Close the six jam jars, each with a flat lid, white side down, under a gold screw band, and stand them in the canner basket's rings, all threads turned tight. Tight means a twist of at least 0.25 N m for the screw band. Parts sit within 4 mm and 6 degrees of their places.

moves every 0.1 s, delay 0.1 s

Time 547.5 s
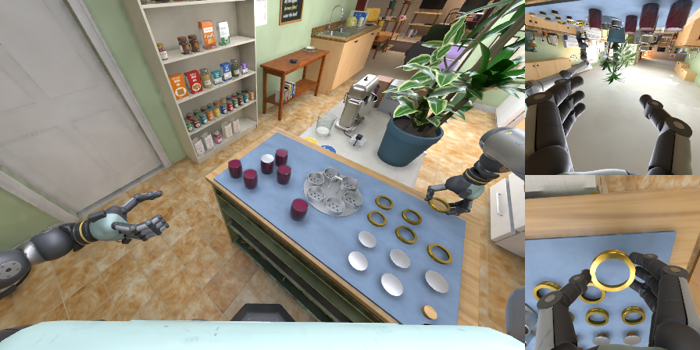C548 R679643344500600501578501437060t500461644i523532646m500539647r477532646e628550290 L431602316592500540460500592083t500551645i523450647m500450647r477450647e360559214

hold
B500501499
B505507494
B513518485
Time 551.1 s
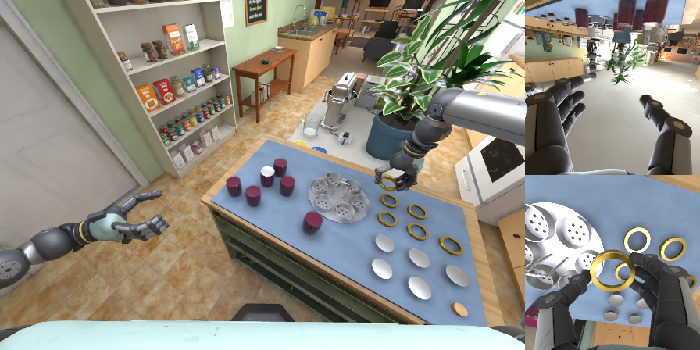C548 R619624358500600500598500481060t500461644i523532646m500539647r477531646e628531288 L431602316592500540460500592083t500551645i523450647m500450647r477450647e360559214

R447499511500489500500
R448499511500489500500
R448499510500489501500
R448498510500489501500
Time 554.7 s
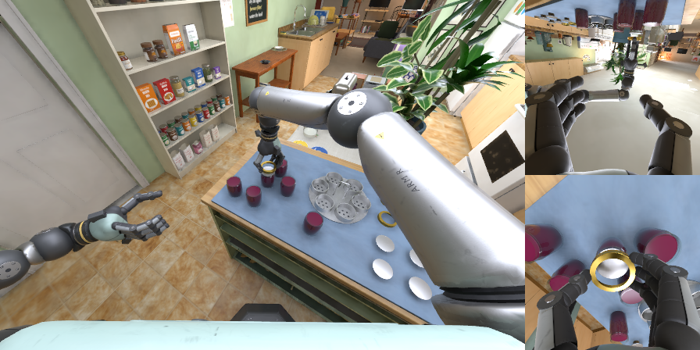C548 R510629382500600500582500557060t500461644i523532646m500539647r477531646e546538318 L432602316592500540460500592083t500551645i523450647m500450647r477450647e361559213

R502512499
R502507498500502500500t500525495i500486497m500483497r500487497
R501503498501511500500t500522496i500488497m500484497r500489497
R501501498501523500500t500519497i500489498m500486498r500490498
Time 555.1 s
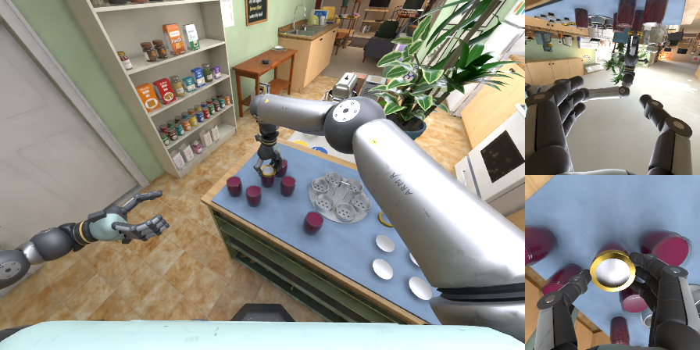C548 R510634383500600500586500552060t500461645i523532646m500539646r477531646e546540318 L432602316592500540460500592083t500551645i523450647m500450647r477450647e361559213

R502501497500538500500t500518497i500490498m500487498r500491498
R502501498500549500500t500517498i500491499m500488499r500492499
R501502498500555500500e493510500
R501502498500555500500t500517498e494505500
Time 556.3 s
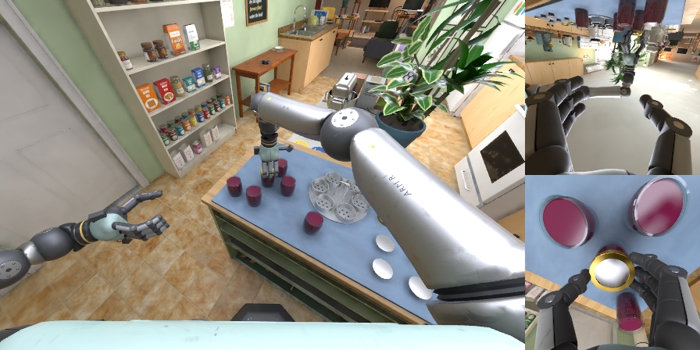C548 R510635383500600500494500400061t500460645i523532646m500538647r477531646e545545319 L432602316592500540460500592083t500551645i523450647m500450647r477450647e361559214

R502502498501556500500e498503499
R502502498501555500500e499503500
R502502498500555500500e496501499
R502502498500555500500t500513499i500494499m500492499r500495499
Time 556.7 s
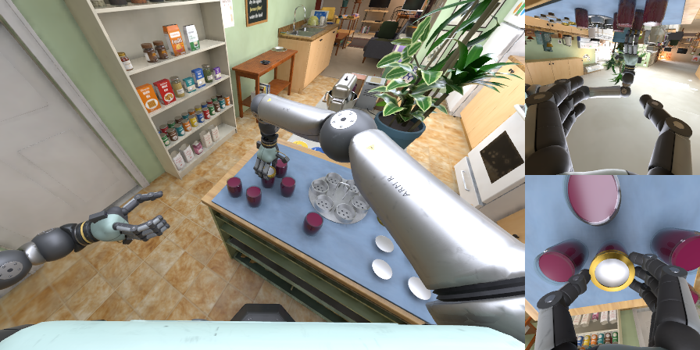C548 R510635383500600500423500437061t500460645i523532646m500538646r477531646e545545319 L432602316592500540460500592083t500551645i523450647m500450647r477450647e361560214

R502502498501555500500t500504500i500498500m500497500r500498500e499504500
R502502497501555500500t500501500i500499500m500499500r500499500e500502500
R502502497500555500500t500501500i500499500m500499500r500499500e497500499 Le499501502
R502502497500555500500i500499500m500499500r500499500e497502499
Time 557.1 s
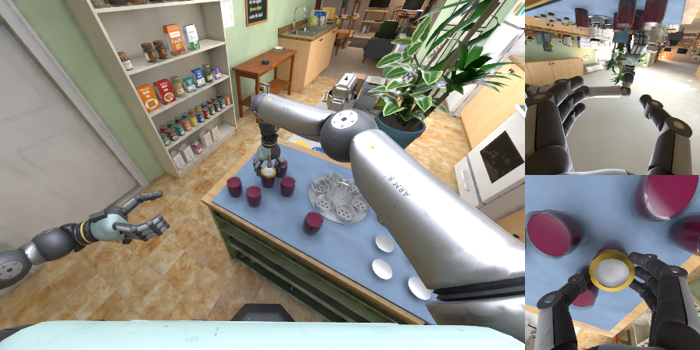C548 R510636383499600500401499512063t500458645i523532646m500539646r477532647e545546319 L432603316592500540460500592083t500551645i523450647m500450647r477450647e361560214

R502502497500556499500t500501500m500499500r500499500e495502499
R501501497501555500500t500505500i500498500m500497500r500497500 Le499498502
R501501497501555500500t500509499i500496500m500495500r500495499e497504499
R501501498500555500500t500511498i500495499m500494499r500494499e495503499
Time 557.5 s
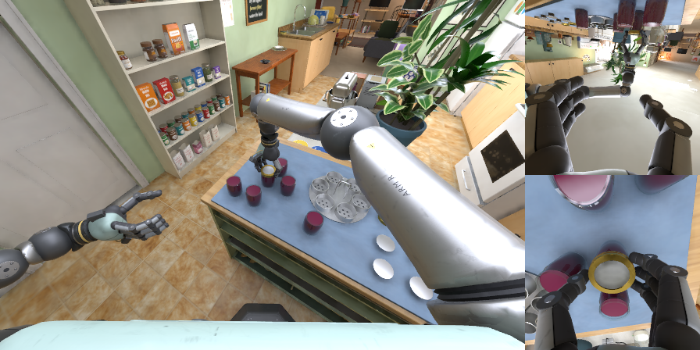C548 R510635382500600500441500581064t500458645i523532646m500539647r477532647e545545319 L432601316592500540460500592083t500551645i523450647m500450647r477450647e361559214

R502502498500554500500e494503499 Le499500502
R501501498501553500500t500512498i500495499m500494499r500494499
R501502498501541500500t500521496i500490498m500489499r500490498
R502502498500528500500t500528494i500487497m500485498r500486497
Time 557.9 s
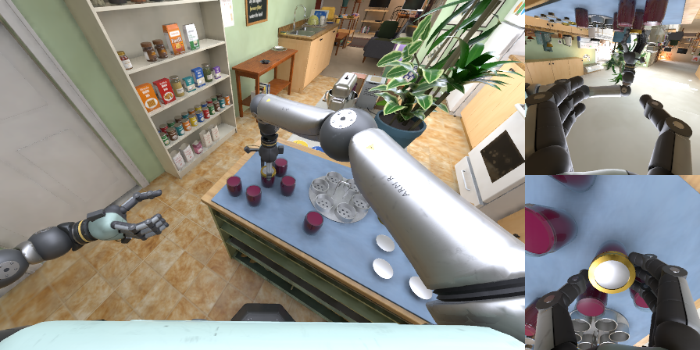C548 R510636382500600500515500599062t500459644i523532646m500539646r477531646e544547319 L432602316592500540460500592083t500551645i523450647m500450647r477450647e361559214

R502502498500514500500i500486497
Rt500529493i500485497m500484498r500485497
hold
Rm500484498
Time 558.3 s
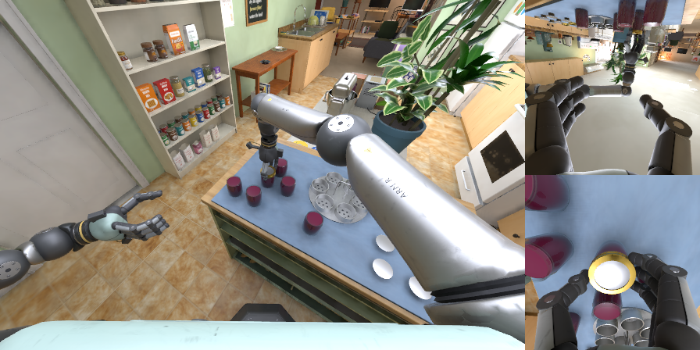C548 R510636383500600500533500594060t500460644i523531646m500538646r477530646e544548319 L432601316592500540460500592083t500551645i523450647m500450647r477450647e361559214

R501501498500497500500
R501495498500486500500
R501487498500473500500
R501477498500461500500e504476500
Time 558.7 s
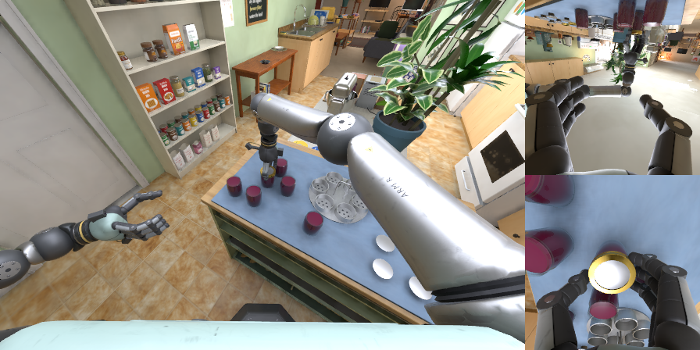C548 R510634382501600500514500599061t500460644i523531646m500538646r477530646e545546318 L432601316592500540460500592083t500551645i523450647m500450647r477450647e361559213

R501470495499451500500
R501468492499448500500
R500469489499448501500
R500471487500448501500
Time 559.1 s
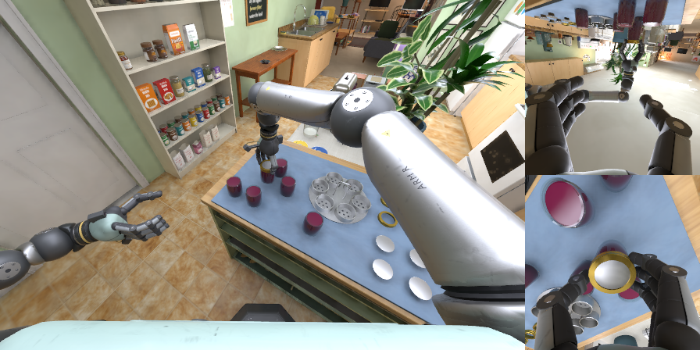C548 R510622380500600500442500581061t500460644i523531646m500538646r477530646e549533318 L432602316592500540460500592083t500551645i523450647m500450647r477450647e361559213

R500474486500448500500 L502499500
R498475484499447500500e503468491 L507499502
R498476482499448500500e502468490 L513499504e495494516
R498476481500448500500e503469489 L525499510e492487531
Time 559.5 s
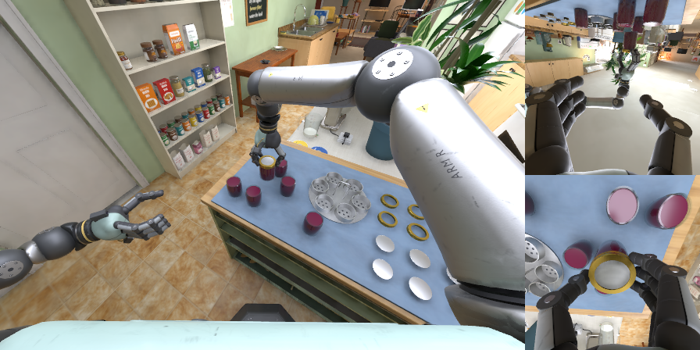C548 R509612374500600500401500517061t500460644i523531646m500538646r477530646e553518314 L434601317592500540460500592083t500551645i523450647m500450647r477450647e360558216

R498477481500448500500 L536499516e491486545
R498478481499448500500e503477490 L544499520500500501500e493490552
R498478480499448500500e502478489 L548499521e497495556
R498479479500448500500e500476487 L549499521
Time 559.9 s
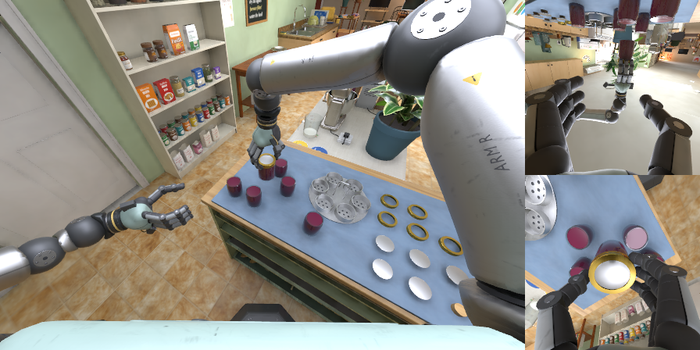C548 R507603366500600500418500442061t500460644i523531646m500538646r477530646e556507309 L452602325592500540460500592083t500551645i523450647m500450647r477450647e358553237

R497479478500448500500e501478487 L549499520
R497478478500447500500e501480487 L549499520e508511551
R497478478499447500500e498478484 L549500521
R498478479499447500500e497477483 L549500522
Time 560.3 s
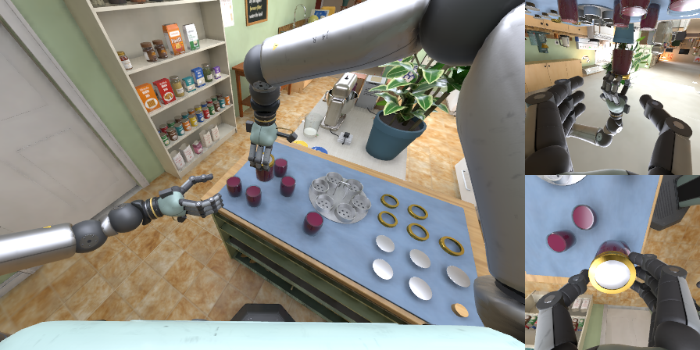C548 R505595357500600500483500401061t500460644i523531646m500538646r477530646e557496303 L473602334592500540460501592083t500551645i523450647m500450647r477450647e361557259

R498479479500449500500e500482486 L548498522
R498481481500453500500e500484486 L548499521
R498484483500459500500e497485486 L546499520t500498500i500502500m500502500r500502500
R499488488500471500500e496489489 L539499516t500495500i500505500m500505500r500505500
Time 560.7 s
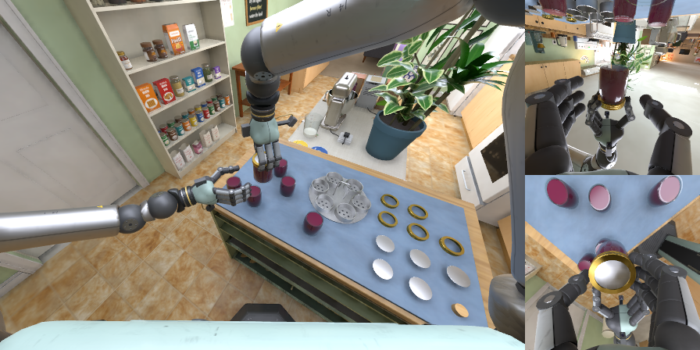C548 R504587349500600500551500414061t500460644i523531646m500538646r477530646e557488296 L493601343592500540460501592083t500551645i523450647m500450647r477450647e370562279

R499492492500484500500e496495494 L528499512t500491500i500509500m500509500r500509500
R500495496500493500500e497498498 L518499507501499500500t500490500i500511500m500511500r500511500
Re498500501 L510499503t500492500i500511500m500511500r500511500
Lt500494500i500505500m500498500r500499500
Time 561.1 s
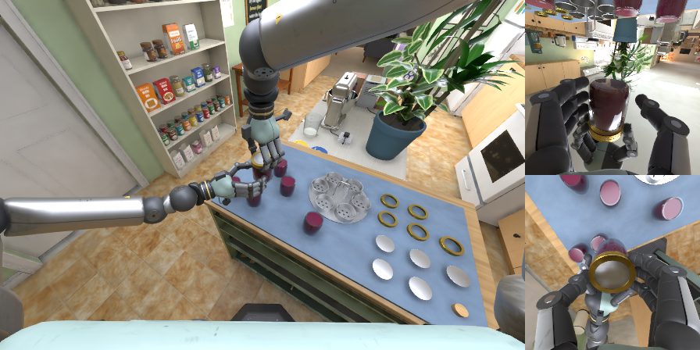C548 R503586348500600501564500423061t500460644i523531646m500538646r477530647e557486293 L501601347592500540460500592065t500542645i523461647m500459647r477458647e376564287

Li500504500
L501499500t500496500i500501500m500496500
L501499500t500495499i500504500m500506500r500506500
Lt500486497i500509499m500512499r500511499
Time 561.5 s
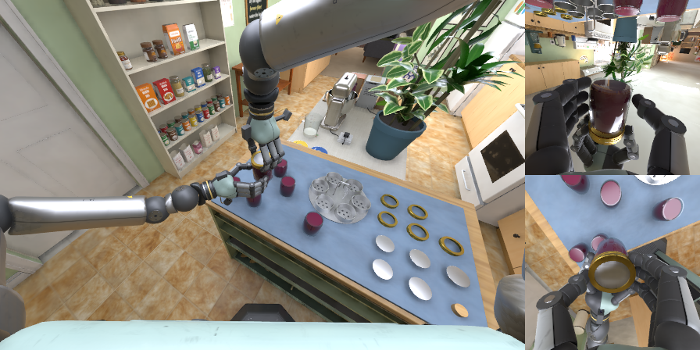C548 R503586348500600501564500423061t500460644i523531646m500538647r477530647e557486294 L502601347591500540460500591063t500538645i523462647m500457647r477456647e376564287

Lt500477494i500515498m500517498r500516498
R501500497t500521496i500488498m500488498r500489497 Lt500481495i500512498m500513498r500513498
Rt500507499i500496499m500496499r500496499 Lt500482496i500513499m500513499r500514499
R502499497500500500500t500499500i500501500m500501500r500501500 Lt500485497i500511499m500512499r500512499
R501500497501500500500 Lt500487497i500510499m500511499r500511499
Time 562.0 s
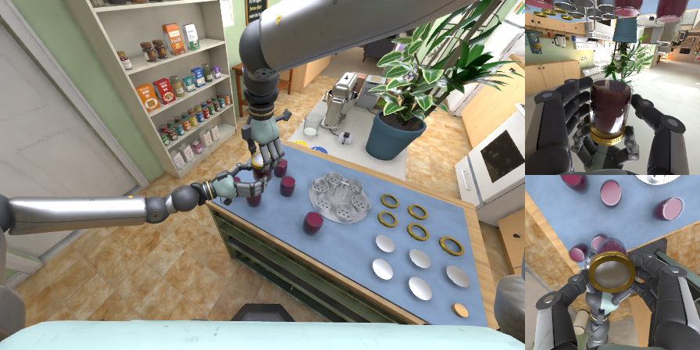C548 R503586347500600501564501423063t500458644i523531646m500539646r477530647e557486293 L502602347591500540460500591058t500535645i523464647m500460647r477459646e376564287

R500501497501500499500i500501500m500501500r500501500 L500498500500500500500t500488498i500509499m500509499r500510500
R500502496501500499500t500501500i500502500m500502500r500502500 Lt500489498i500508499r500509500
R500502496t500499500i500504500m500504500r500504500 Lt500490498i500507499m500508499
R500501497501500500500t500495500i500510500m500507500r500509500 L501497499
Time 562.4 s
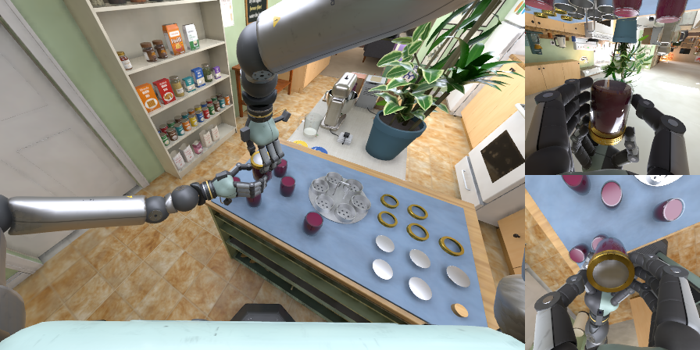C548 R503587347501600503564501423067t500456644i523534646m500541646r477532647e556486293 L502602347592500540460500592058t500536645i523464647m500461647r477459647e376564287

Rt500492500i500513500m500508500r500513500
Rt500492500i500510500m500505500r500511500 Lt500489498r500508499
Rt500502500i500497500m500497500r500496499
Rt500509500i500489500m500492500r500490499
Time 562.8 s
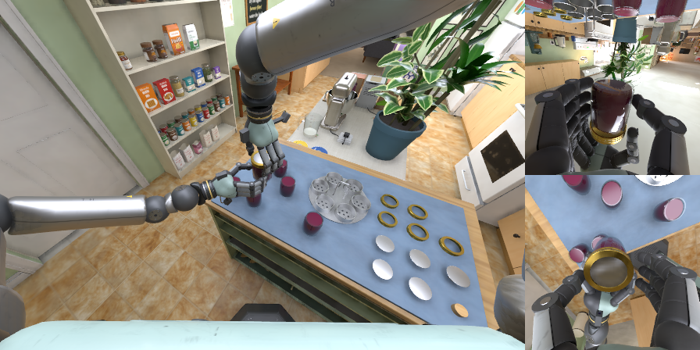C548 R503587347501600503564502423080t500449645i523544646m500547647r477543647e556486293 L502602347591500540460500591058t500537645i523465647m500461646r477460647e376564287

Rt500514500i500488500m500489500r500488500
Rt500513500i500495500m500488500r500496500
Rt500499500i500496500m500494500r500496500
Rt500501500i500499500m500500499r500500501
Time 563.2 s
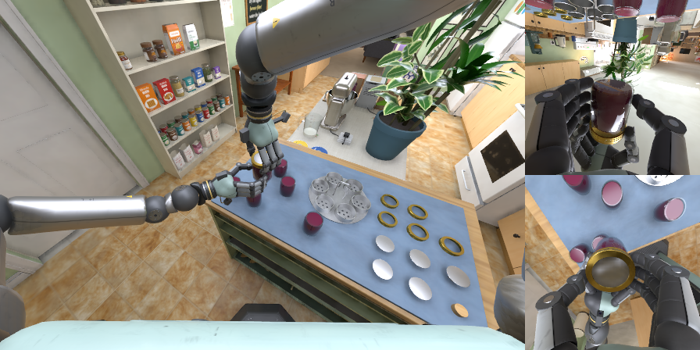C548 R503587347501600503564502423062t500457645i523535646m500537647r477533646e556486293 L502602347592500540460500592058t500537645i523465647m500461647r477460647e376564287

Rt500511499i500494499m500496499r500495499
Rt500524496i500491498m500491498r500490498
Rt500531493i500486497m500486498r500486496
Rr500490498
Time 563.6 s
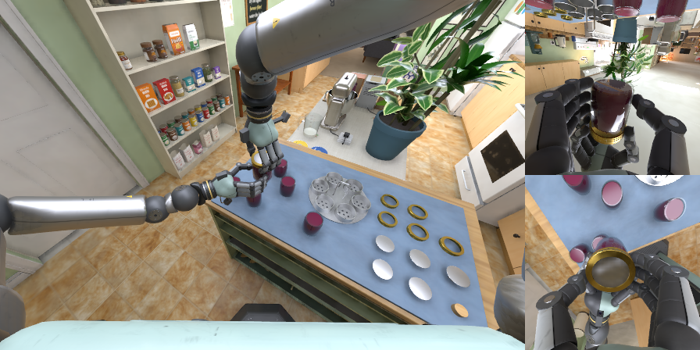C548 R503587347501600504564502423060t500460645i523534646m500537646r477525645e556486293 L502601347592500540460500592058t500537645i523465647m500461646r477460647e376564287

Rt500529493i500483497m500483498r500492499
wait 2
Rm500483497 Lt500494500i500503500m500504500r500504500
Lt500499500i500500501m500500501r500501500
Lt500501500i500499500m500499500r500499500
hold
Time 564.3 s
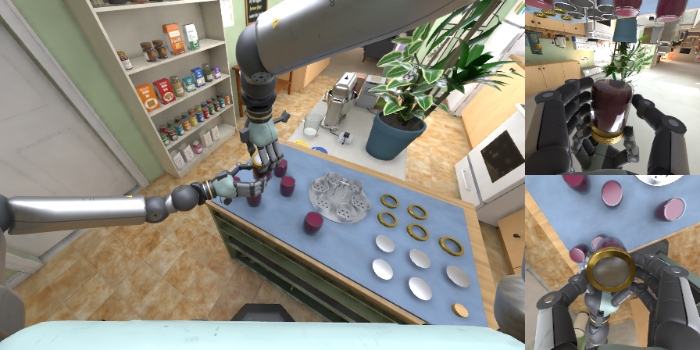C548 R503587347501600503564502423059t500460644i523534646m500537647r477525646e556486293 L502601347592500540460500592061t500538645i523463647m500459647r477458647e376564287

Lt500501500i500499500m500499500r500499500
L501499499t500502500i500499500m500499500
Lt500505500i500495500m500495500r500495500
Lt500509500i500491499m500493499r500492499
Li500490499
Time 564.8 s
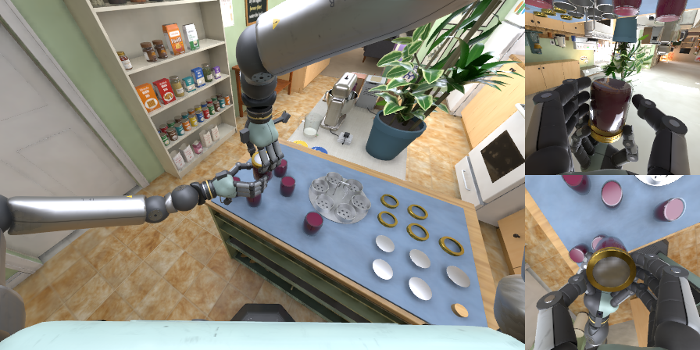C548 R503587347502600503564502423059t500460645i523534647m500537647r477525646e556486293 L502601347591500540460500591066t500540645i523459647m500457647r477455647e376564287

Li500494500m500497500r500497500
Li500499500m500501500r500501500
Lr500503500
L502499498i500502500r500503500
R502498499499500500500 L504498499
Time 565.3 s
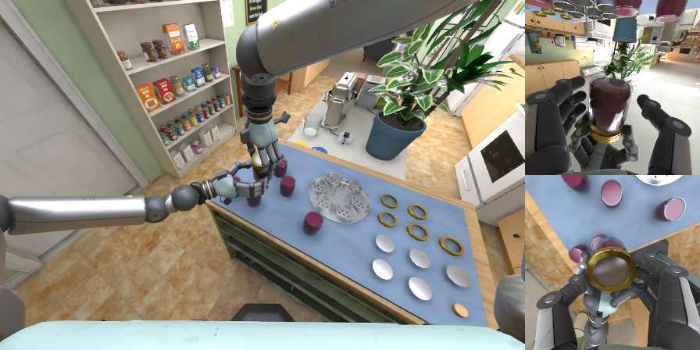C548 R503587347501600503564502423059t500460645i523534647m500537647r477525646e556486293 L502601347591500540460500591076t500547645i523453646m500453646r477452646e376564287

R502498499497500501500 L505496499
R501498499496500501500 L505496499
R501498498496500501500 L506496499
R501498498497500500500 L506496499
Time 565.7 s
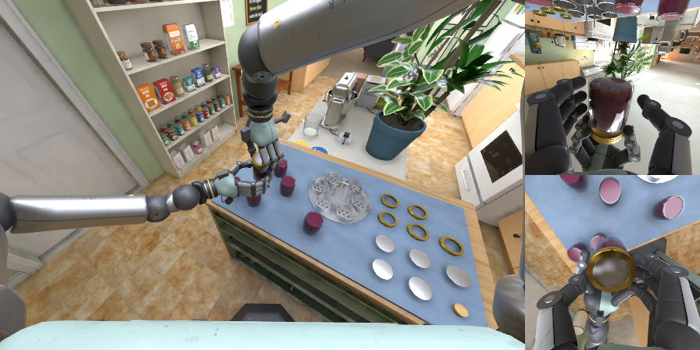C548 R503587347500600499564499423059t500460645i523534647m500537647r477525646e556487295 L503600347591500540460500591076t500547645i523454646m500454646r477453646e377564288

R502497498498500500500 L504497498
L503498498
R501498498
hold
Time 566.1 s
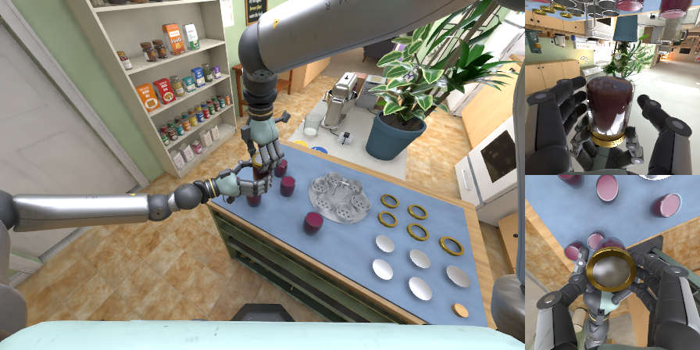C548 R503587347500600496564497423059t500460645i523534647m500537647r477525646e556487295 L504600347592500540460500592076t500547645i523454646m500454646r477453646e377564289

R501498499 Lt500498500i500504500m500504500r500504500
Lt500495500i500507500m500507500r500507500
Lt500491500i500510500m500510500r500510500
Lt500496500i500505500m500505500r500505500
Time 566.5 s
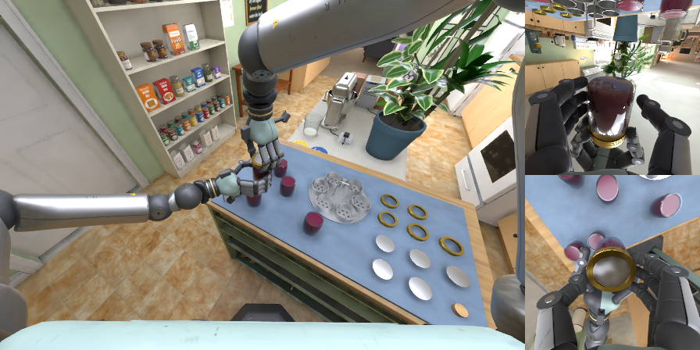C548 R503587347500600496564497423059t500460645i523534647m500537647r477525646e556487295 L505600347592500540460500592067t500543645i523459647m500459646r477459646e377564289

Lt500495500i500499500m500499500r500499500
Lt500495500r500498500
Lt500491499i500506500m500506500r500505500
Lt500481497i500513499m500513499r500512499
Ri500482496r500492497 Lt500474493i500518498m500518498r500518498
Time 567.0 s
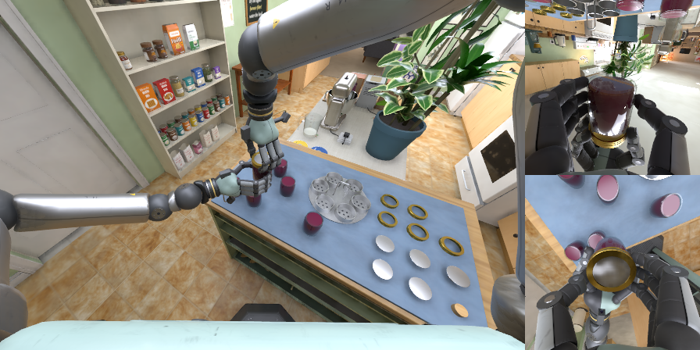C548 R503587347500600496564497423059t500460645i523534647m500537647r477525646e556487295 L505600347592500540460500592060t500538645i523460647m500460647r477460647e377564289

Li500516498m500516498r500516498
Li500516498m500516498r500516498
Lt500477495i500515498m500515498r500515498
Lt500479495i500514498m500514498r500514498
Lt500480495r500513498
Lt500481496i500513498m500513498
Rt500515498i500491499m500491499r500496499
R502499498t500501500i500500501m500500501r500500501 Lt500481496
R502500498500500500500t500499500i500501500m500501500r500501500 Lr500512498
R502499499501500500500 Li500512499m500512499r500512499
R503498500502500500500t500500499i500501499m500501499r500501499
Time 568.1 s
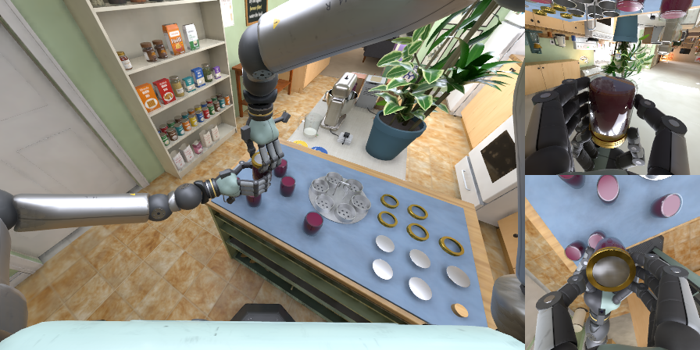C548 R503587347500600497564497423063t500457645i523535647m500538647r477526646e556487295 L504600347591500540460500591060t500538645i523461647m500461647r477461647e377564289

R504497501503500500500t500500499i500501500r500502500
R504497501503500500500t500496500i500505500m500505500r500506500
R503497501502500500500t500492500i500509500m500508500r500515500
R502498500502500500500t500491501i500509500m500508500r500522500
